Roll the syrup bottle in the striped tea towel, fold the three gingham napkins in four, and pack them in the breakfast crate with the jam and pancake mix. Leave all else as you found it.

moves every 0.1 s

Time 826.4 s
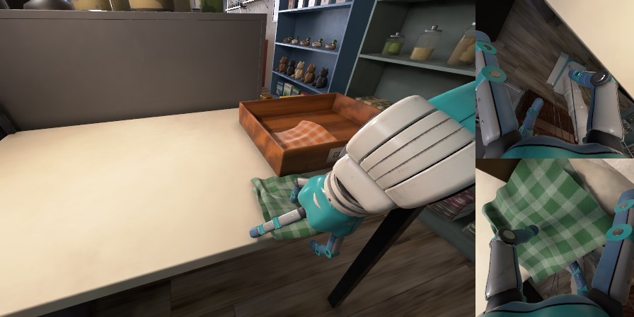C536 R533569302489592538526540412066t500460623i596500608m500540623r404500608e603511314 L394532233500600501479500598058t500535623i597500608m500464623r404500608e377441172 E469535

R499499506502500501500e496490508
R498499508e497495505
R497499509501500500500e498497503
R498498505501500500500e499499501
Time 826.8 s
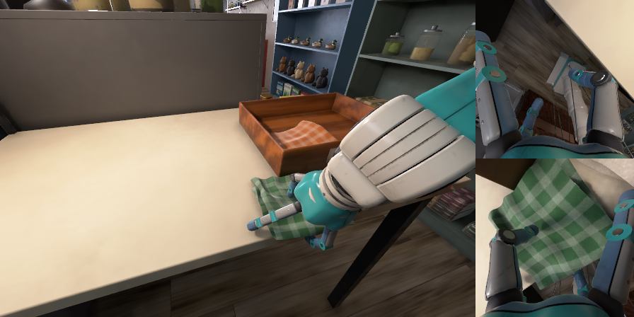C536 R532569306488591540526542413066t500460623i596500608m500540623r404500608e602508317 L394532233500600500479500598058t500535623i597500608m500464623r404500608e377441172 E469535

R500498501e500499500
hold
hold
R500499499t500505500m500495500
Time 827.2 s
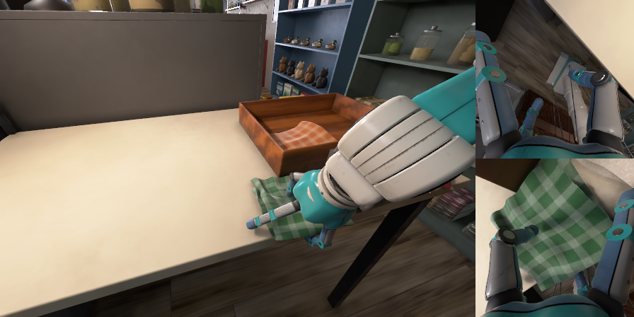C536 R531570306488591540526542413066t500460623i596500608m500540623r404500608e602508317 L394532233500600501479500598058t500535623i597500608m500464623r404500608e377441172 E469535

R501498498t500512500m500488500
R501497497t500512500m500488500e498497503
R501497497t500513500m500501500e496495505
R501497498t500513500m500504499e496496505
